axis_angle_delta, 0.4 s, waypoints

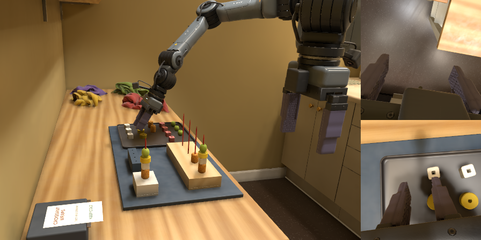R 571 -361 77, 50 6 -87, 11 -99 0, 33. L 390 372 293, 0 0 -100, 0 -100 0, 94. Base. Camera 746 806 471, -27 -92 -30, -96 27 4

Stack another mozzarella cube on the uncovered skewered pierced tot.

right position: 3.5 -1.8 -0.2; rotation: 0.01 0.00 1.00 0.6
left position: 0.0 0.0 0.0
base: 0.0 0.0 0.0
